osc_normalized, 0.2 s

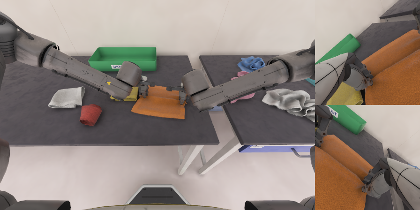R 569 -130 20, -1 -1 -100, 99 -16 -1, 2, tips 16 36 134, 25 52 135, 6 56 136, -11 51 131. L 615 72 21, 0 0 -100, -99 15 0, 0, tips 17 -40 135, 25 -54 136, 4 -58 136, -11 -52 132. Base. Head 0 49. Camera 133 0 482, 66 0 -75, 0 -100 0

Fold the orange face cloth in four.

[-0.002, -0.008, 0.142, 0.000, -0.004, 0.006, 1.00, 0.000, 0.000, 0.000, 0.000, 0.000, 0.000, 0.000, 0.000, 0.000, 0.000, 0.000, 0.000, -0.009, -0.006, 0.157, 0.000, 0.002, 0.007, 1.00, 0.000, 0.000, 0.000, 0.000, 0.000, 0.000, 0.000, 0.000, 0.000, 0.000, 0.000, 0.000, 0.000, 0.000, 0.000, 0.000, 0.000]
